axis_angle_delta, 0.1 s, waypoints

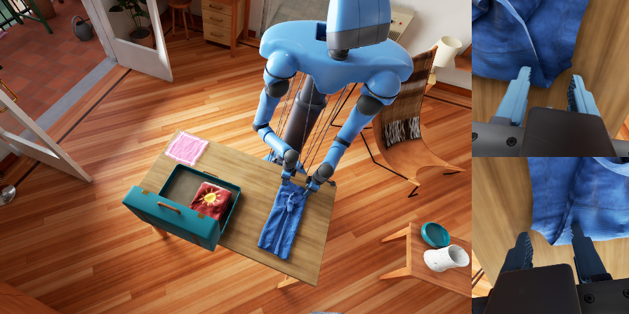R 294 -43 22, 10 8 -99, 98 -17 8, 47. L 328 91 22, 7 -12 -99, -98 17 -9, 45. Base. Camera 998 -238 1310, -52 -8 -85, -22 97 4

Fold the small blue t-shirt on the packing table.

right position: 0.0 0.0 -0.7; rotation: 0.65 -0.72 0.24 0.4
left position: -0.1 0.0 -0.7; rotation: -0.98 -0.15 -0.13 0.1
base: 0.0 0.0 0.0
